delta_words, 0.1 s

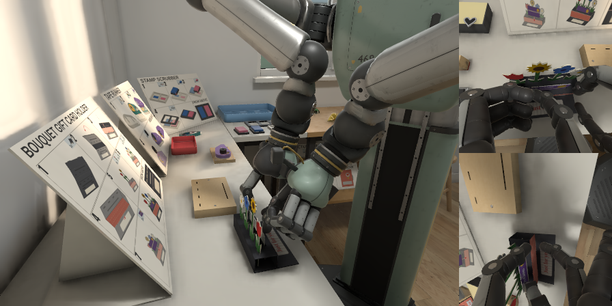R 63 312 490, -28 96 -7, 92 29 25, 13, tips 0 -16 145, 23 103 129, 0 15 147, -23 103 129. L 71 297 408, -61 79 -6, -9 0 100, 0, tips 0 0 145, 23 -11 108, 0 -12 108, -23 -11 108. Base. Camera 355, 0 35 94, 100 1 0

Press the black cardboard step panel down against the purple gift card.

R down 4 tipaway 0 open 1t500500501i500500500m500500500r500500500 L left 2t500500500i500500500m500500500r500500500 B500500500
